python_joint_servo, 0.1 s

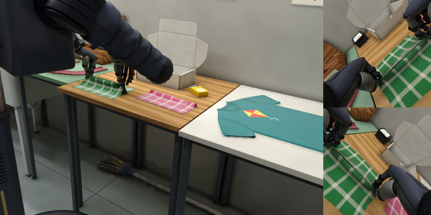R joints 55 2 -81 92 23 -78 60, 472 153 49, 1 0 -100, 89 45 1, 0, tips 15 35 124, 22 47 125, 8 47 125, -13 47 122, -27 48 109. L joints 55 84 -87 127 29 -48 71, 424 343 49, 0 0 -100, -100 -4 0, 0, tips 17 -38 124, 22 -50 126, 3 -45 124, -12 -47 122, -27 -49 110. Torso joints 701. Base. Camera -253 -834 445, 65 65 -39, 72 -69 6
right.servo_j([0.962, 0.029, -1.419, 1.609, 0.402, -1.359, 1.050])
right.gripper.move(0.000)
right.move_thumb(0.015, 0.035, 0.124)
right.move_index(0.022, 0.047, 0.125)
right.move_middle(0.008, 0.047, 0.125)
right.move_ring(-0.013, 0.047, 0.122)
right.move_little(-0.027, 0.048, 0.109)
left.servo_j([0.954, 1.466, -1.513, 2.220, 0.499, -0.845, 1.246])
left.gripper.move(0.000)
left.move_thumb(0.017, -0.038, 0.124)
left.move_index(0.022, -0.050, 0.126)
left.move_middle(0.003, -0.045, 0.124)
left.move_ring(-0.012, -0.047, 0.122)
left.move_little(-0.027, -0.049, 0.110)
torso.move(0.701)
base.move(0.000, 0.000, 0.000)

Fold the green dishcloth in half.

right.servo_j([0.974, 0.029, -1.407, 1.634, 0.419, -1.393, 1.047])
right.move_thumb(0.019, 0.068, 0.109)
right.move_index(0.018, 0.029, 0.115)
right.move_middle(0.005, 0.037, 0.120)
left.servo_j([0.968, 1.488, -1.498, 2.249, 0.537, -0.864, 1.223])
left.move_thumb(0.020, -0.069, 0.108)
left.move_index(0.018, -0.029, 0.116)
left.move_middle(0.005, -0.038, 0.120)
